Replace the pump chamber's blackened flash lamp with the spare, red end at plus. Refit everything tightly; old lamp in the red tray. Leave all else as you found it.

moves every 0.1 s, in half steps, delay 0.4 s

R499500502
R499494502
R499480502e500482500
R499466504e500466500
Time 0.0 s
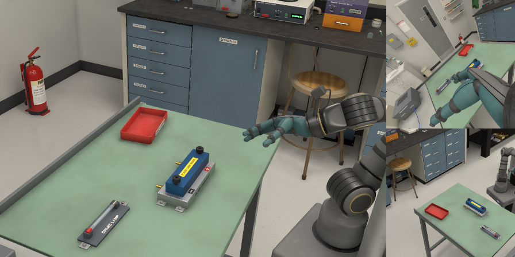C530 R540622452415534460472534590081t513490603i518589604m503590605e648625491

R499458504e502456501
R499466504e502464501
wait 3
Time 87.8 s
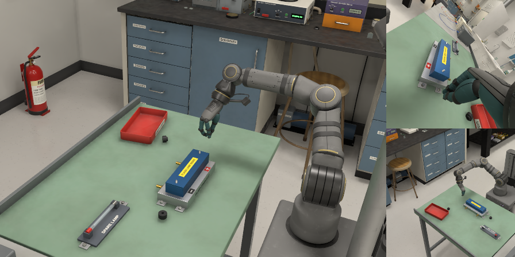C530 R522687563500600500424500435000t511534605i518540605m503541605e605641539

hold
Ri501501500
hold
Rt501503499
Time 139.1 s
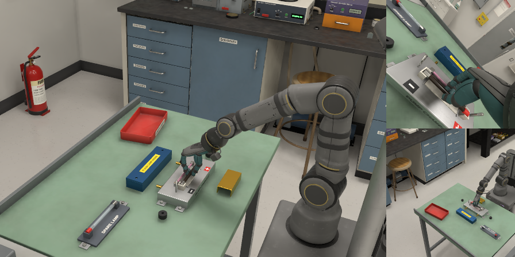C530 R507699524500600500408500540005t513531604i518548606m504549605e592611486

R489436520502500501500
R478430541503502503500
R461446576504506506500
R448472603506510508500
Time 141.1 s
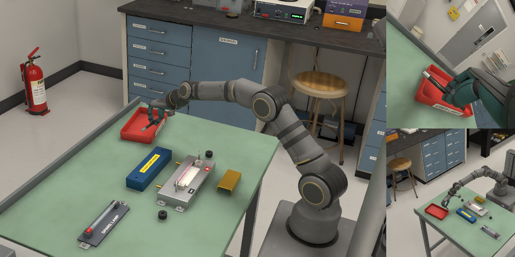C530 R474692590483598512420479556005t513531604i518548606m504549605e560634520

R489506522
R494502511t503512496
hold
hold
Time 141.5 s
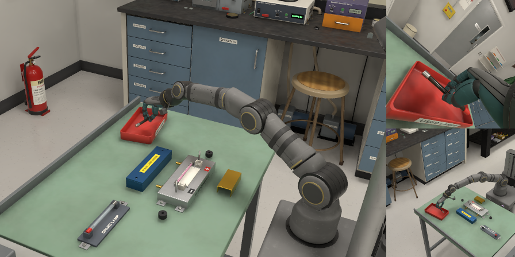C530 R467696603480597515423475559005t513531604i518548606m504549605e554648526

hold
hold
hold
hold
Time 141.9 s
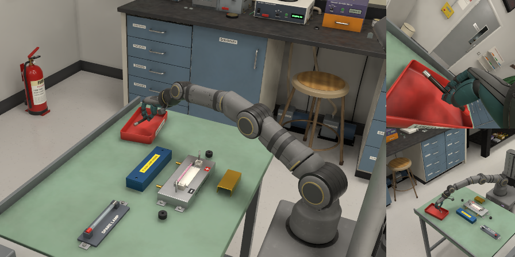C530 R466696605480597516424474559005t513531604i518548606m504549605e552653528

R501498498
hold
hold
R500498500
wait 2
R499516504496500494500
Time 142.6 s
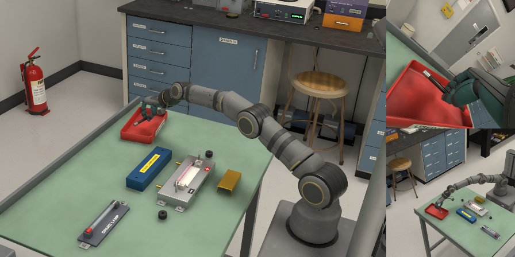C530 R466696605479596516424474559005t513531604i518548606m504549605e552653528

R498534506490500491500
R498548506491500489500
R499550504
R499542502497502495500
R500532500
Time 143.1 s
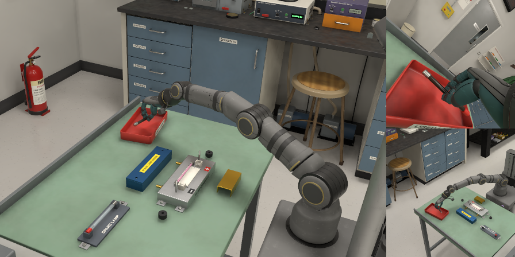C530 R466697605481597515423475559005t513531604i518548606m504549605e552653528

R500520500
hold
hold
hold
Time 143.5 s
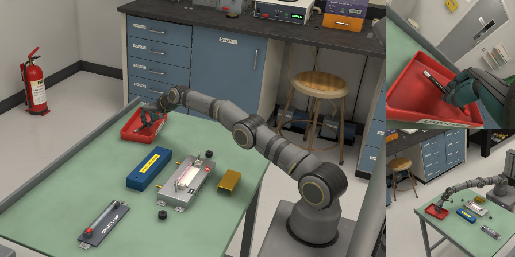C530 R466705605485598512423481560005t513531604i518548606m504549605e550663530

hold
Rt501506498i500495498m500498499
Rt499500500i500499500m500499500
Rt500499500i500501500m500501500
R500498500t500499500i500502500m500502500
Rt500498500i500502500m500503500
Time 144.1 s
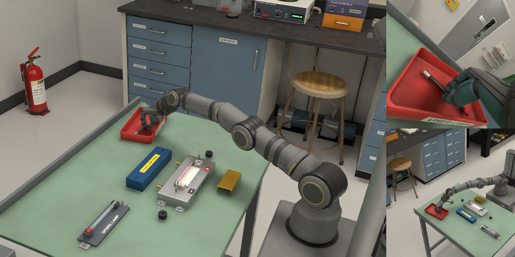C530 R466707605485598512423481561005t513531604i518548606m504549605e550665530

Rt500497500i500503500m500503500
Rt500496500i500503500m500503500
Rt500497500i500505500
hold
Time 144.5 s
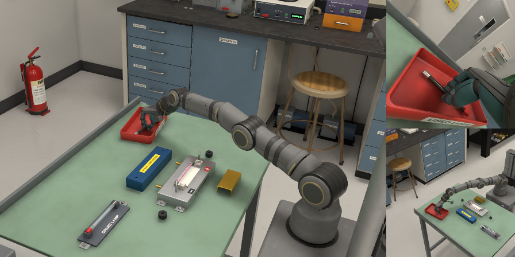C530 R466707605485598512423481561008t513529604i518549606m504550605e550665530

hold
R500498500
R500496500
R500486500t500497500i500502499m500502500
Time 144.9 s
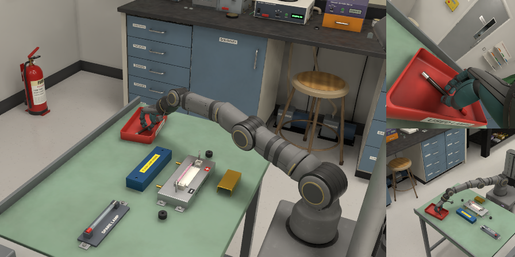C530 R466706605485598512423481561015t513526604i518553606m504554605e550665530

R502470501i500501499
R501448492500498500500m500502500
R497428476
R492428447498496499500
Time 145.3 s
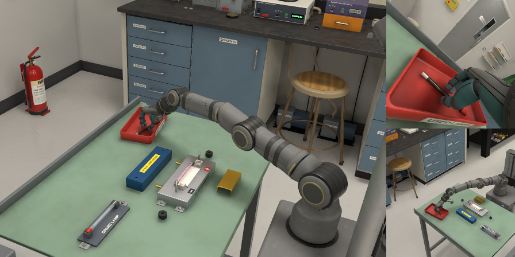C530 R466706605485598512423481561017t513525604i518556606m504554605e550665530

R487448410497496497500
R484474379497494495500
R482490360497492495500
R481496351496490494500
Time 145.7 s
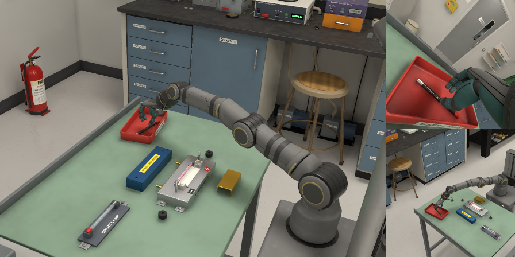C530 R466700604485598512422481560021t513522604i518556605m504556605e550662530

R480498348496490494500
R480498347496492494500
R480498347496492492500
R480498347496492492500
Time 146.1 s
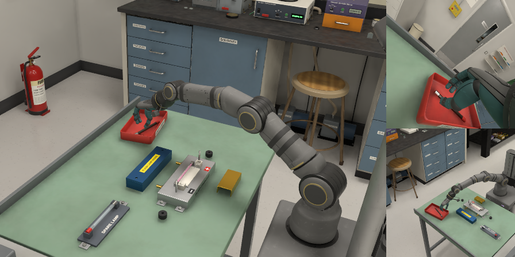C530 R463693585487599510420483558021t513522604i518556605m504556605e551643519

R480498348496492492500
R480498348496490494500
R480498348496490494500
R480498348496490494500
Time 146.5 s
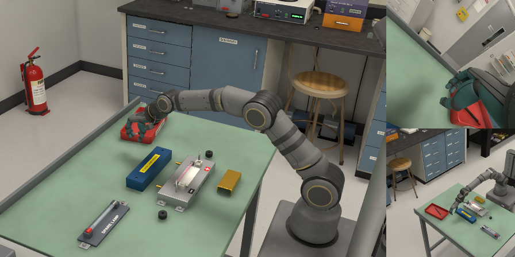C530 R460693561489599508417487554021t513522604i518556605m504556605e552632506

R478498348496492494500
R478498348496492494500
R478496348496492494500
R479496350496492494500
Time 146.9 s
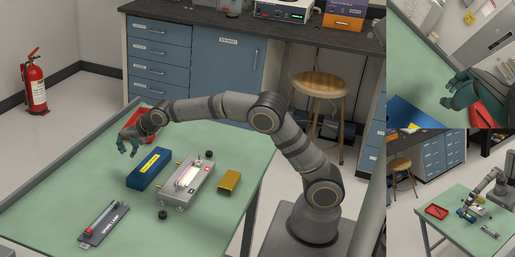C530 R456693536492600505414491550021t513522604i518556605m504556605e553628494

R480498353497492495500
R482498362497492495500
R482498372497492495500
R485500390497492495500
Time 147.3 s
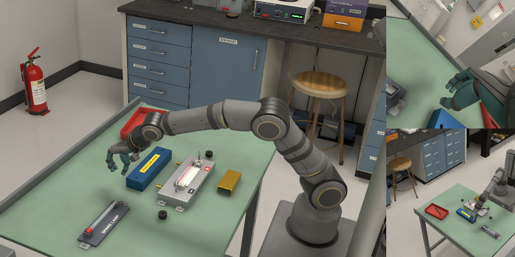C530 R453693512495600503411494546021t513522604i518556605m504556605e553627484

R486504407497494495500
R490510427497494497500
R493516451
R497518472
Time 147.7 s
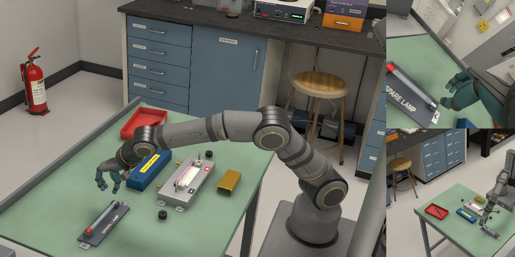C530 R450692492498600502410497543021t513522604i518556605m504556605e552628475

R497514489
hold
hold
hold
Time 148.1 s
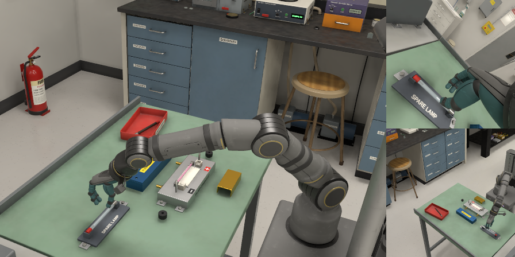C530 R448694478500600500408500540021t513522604i518556605m504556605e551631471

hold
hold
R501498503
R503498505
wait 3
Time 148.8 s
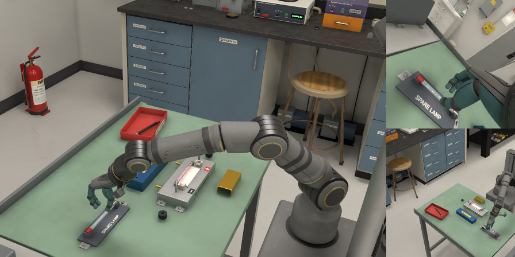C530 R448696477500600500408500539021t513522604i518556605m504556605e550632470

hold
R496512499
R494526498
R494538498
R496540499t500503500i500498500m499498500
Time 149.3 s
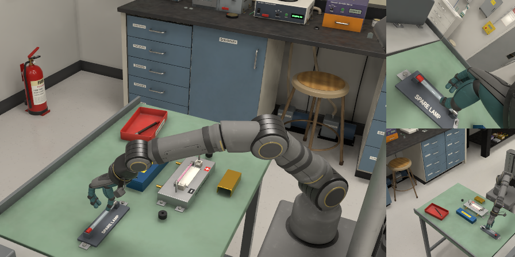C530 R448696477500600500408500540021t513522604i518556605m504556605e550632470

R500534500t500505500i500496500m499496500
R499526502m500496500
R501516503t500504500i500496500m500496500
Rt500504500i500496500m500496500
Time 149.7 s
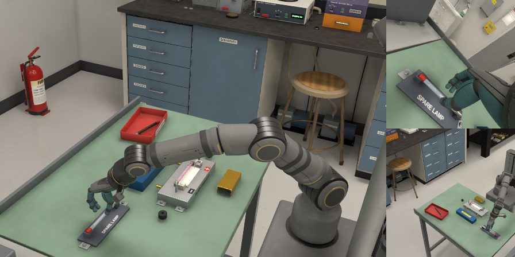C530 R447700477500600500408500540021t513522604i518556605m504556605e549633470

Rt500504500i500496500m500496500
Rt500504500i500495500m500495500
Rt500499500i500495500m500499500
Rt500502499i499499499
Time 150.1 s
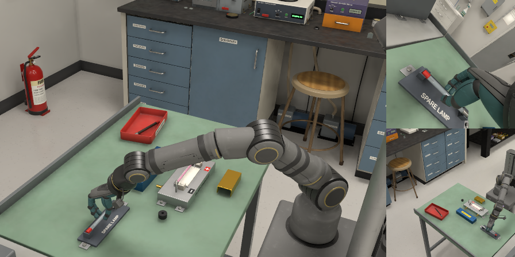C530 R447704477500600500408500540012t513528604i518552605m503551605e548635469

Rt501508497i499497498m500498499
Rt501514495i499494497m500497498
Rt501514495i500493497m500496498
hold
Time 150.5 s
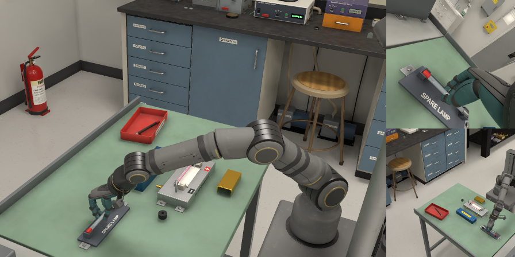C530 R447704477500600500408500539008t513528605i518548606m503549605e548635469

R499486502t501512496i500492497
R499466502
R506438506500502500500
R517414514498508499500
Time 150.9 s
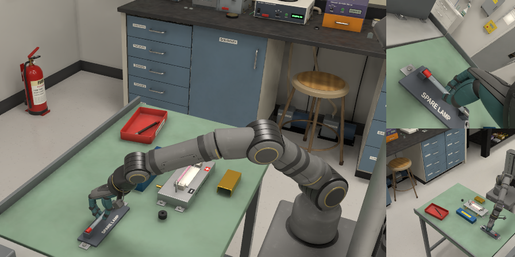C530 R447704477500600500408500539005t513531604i518548605m503549605e548635469

R531412527497530497500
R545428538493566496500
R557454550489598494500
R570478558487616496500
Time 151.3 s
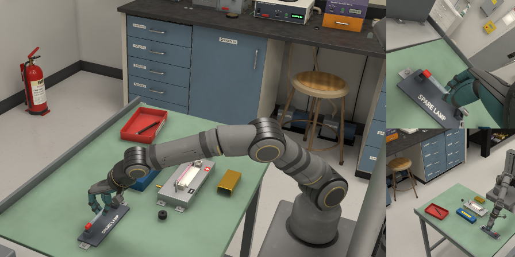C530 R447699477500600500408500540005t513531604i518548605m503549605e549634470

R580490566487624496500e500510473
R585496569487626494500
R587498570485628493500
R587500570485628493500
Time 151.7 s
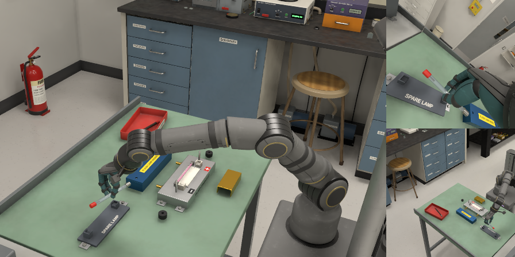C530 R454688482501600495428504569005t513531604i518548605m503549605e553630469

R587500570487628494500
R587500570489628494500
R589500571493628496500
R589502569497628497500
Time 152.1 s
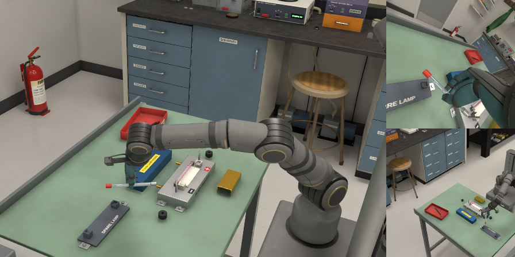C530 R467687493498599487487512598005t513531604i518548605m503549605e553631466

R589502569499628497500
R587500568499628497500
R585500567501626498500
R584500565501624498500m501495498
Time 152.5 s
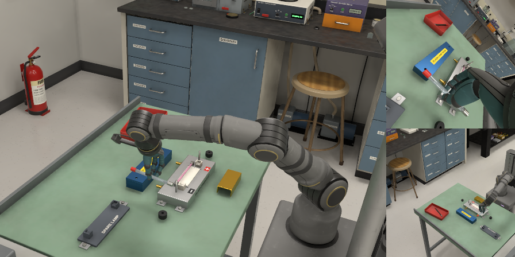C530 R481687503490598485554518583005t513531604i518548605m503549605e550633468

R580502559501616498500
R569504552500608500500
R557512544498588499500
R542524532498564499500e496502511
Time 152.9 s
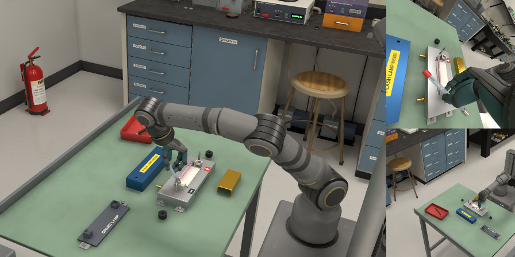C530 R494687514483598495594518528005t513531604i518548605m503549605e549632473

R529534522498538499500
R517538514501520498500
R508532507
hold
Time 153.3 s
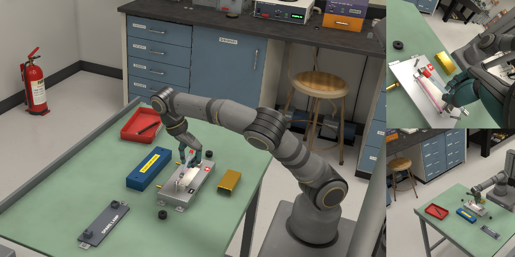C530 R505688522483598505595518473005t513531604i518548605m504549605e550631478

hold
hold
hold
R499500502
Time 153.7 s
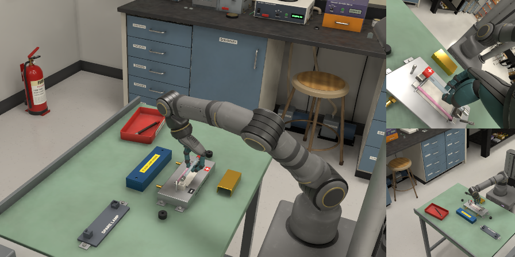C530 R508694525485599507590517461005t513531604i518548605m504549605e548632478

R499504502499498502500
R499508502
R500512500
R500514500
R500516500
R499516502
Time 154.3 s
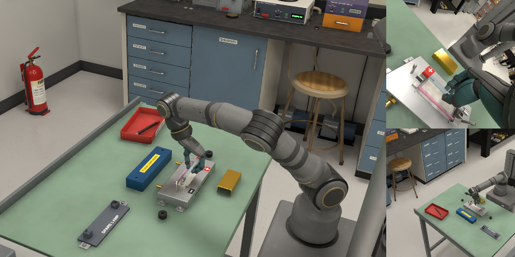C530 R508695525484599507591517461005t513531604i518548605m504549605e548632478

R499514502
R499510502
hold
hold
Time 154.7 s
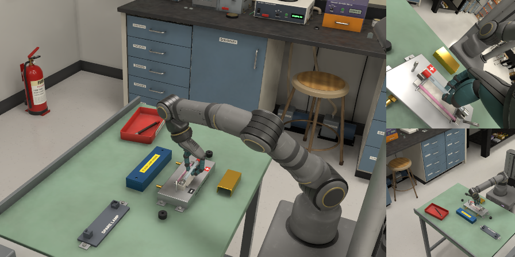C530 R508697525484598507591518462005t513531604i518548605m504549605e548632478

Rt502511496
hold
hold
Rt501506498i499496499m500497499
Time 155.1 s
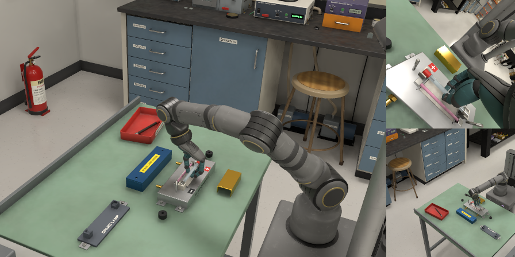C530 R508699525484598507591518462005t513531604i518548605m504549605e547633478

Rt499500500i500501500m500500501
Rt500499500m500501500
Rt500499500i500502500m500502500
Rt500498500i500502500m500503499
Rt500497500i500503500m500503500
hold
Rt500498500i500502500m500502500
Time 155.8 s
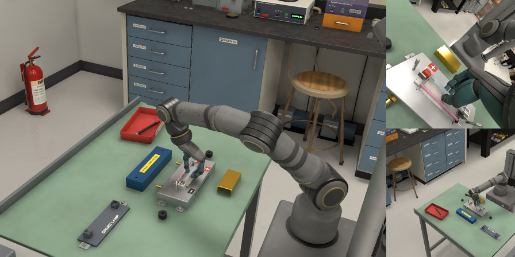C530 R508699525484598507591518462008t513529604i518550605m504550605e547633478

Rt500498500i500502500m500502500
hold
Ri499501500
hold
R499488502500498500500t500494500i500506500m500506500
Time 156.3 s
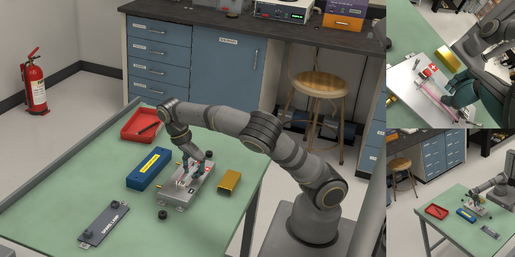C530 R507699525484598507591517462014t513526604i518553605m504553605e547633478

R497470503t500488500i500512500m500512500
R494458506501480498500t500483500i500516500m500516500
R490462511502450492500t500482500i500518500m500518500
R484470516502416486500t500486500
R477476518504392482500i500507500
R472480521504378480500
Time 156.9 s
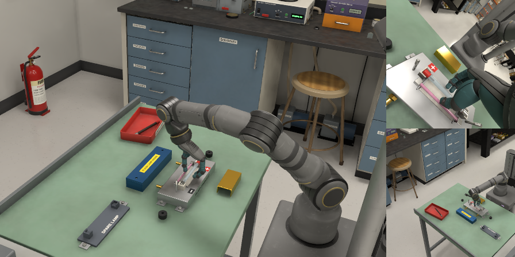C530 R507697525484598506591517462027t513520604i518559605m504559605e548633478

R470482522505372478500t500499500
R472482522507370485500
R474484521509370499500
R481486521508372513500
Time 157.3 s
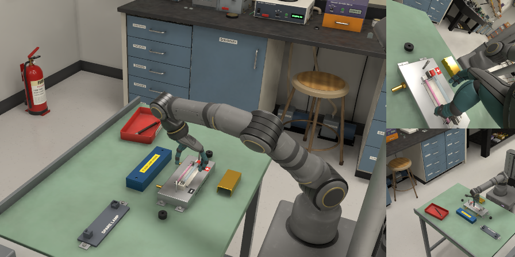C530 R505692526488599502599512497062t513502604i518576605m504577605e548633478

R483490520508372528500
R485494520505374535500
R486498518504372541500
R489500515502380540500
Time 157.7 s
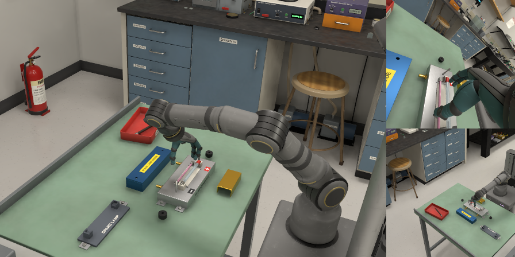C530 R501689530496600500578504563063t513501604i518577605m504577605e552629474

R494502511503392537500
R498502506502404532500
R515498505498410533500
R540494507493412535500e623510613
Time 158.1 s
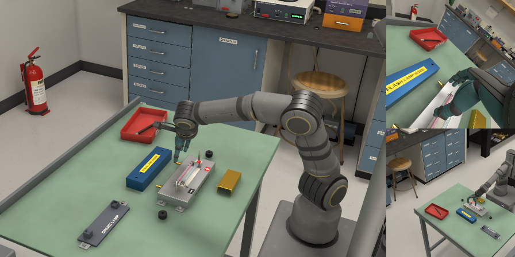C530 R498688533481598496518508598063t513501604i518577605m504577605e572616477

R572498504484418537500e663538651
R607506493476430534500
R630512481472440529500
R639506471471446526500
